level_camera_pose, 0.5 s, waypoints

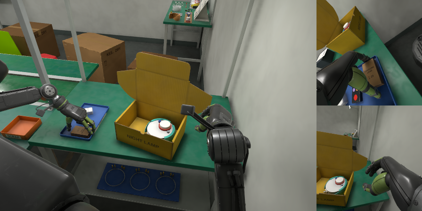R 150 419 460, -24 80 55, 58 -34 74, 26, tips 15 26 125, 24 68 125, 6 68 125, -10 40 66, -21 39 60. L -340 688 676, 3 100 0, -99 3 11, 96, tips 15 10 124, 24 -103 125, 7 -105 124, -10 -40 66, -22 -39 60. Base. Camera 716, 2 62 79, 100 -4 0
R537605365476580555558466574026t500500500i500500500m500500500r500500500l500500500 L415672419503600500401503511096t500500500i500500500m500500500r500500500l500500500 B500500500

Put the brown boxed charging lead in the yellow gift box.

R538605365476580555558466574026 L415673419503600499401503511096m498505502l501500500
